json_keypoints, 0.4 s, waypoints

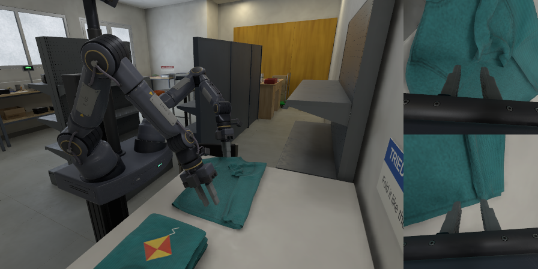R 510 -95 859, 45 0 -89, 89 0 45, 31. L 431 251 866, 22 -28 -93, 68 -64 36, 31. Base. Camera 770 -631 1302, -44 83 -33, 89 46 -3
{"right": {"points": [455.5, -95.3, 966.5, 487.1, -94.8, 847.9, 532.4, -94.9, 870.9]}, "left": {"points": [404.0, 284.7, 977.6, 448.2, 234.6, 874.7, 413.4, 267.1, 856.6]}, "base": [0.0, 0.0, 0.000]}

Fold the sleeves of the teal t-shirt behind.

{"right": {"points": [424.9, -95.2, 998.5, 431.8, -95.2, 876.0, 480.8, -95.4, 889.3]}, "left": {"points": [373.6, 252.2, 1005.9, 411.4, 226.5, 892.0, 363.4, 241.7, 884.1]}, "base": [0.1, 0.1, 0.000]}
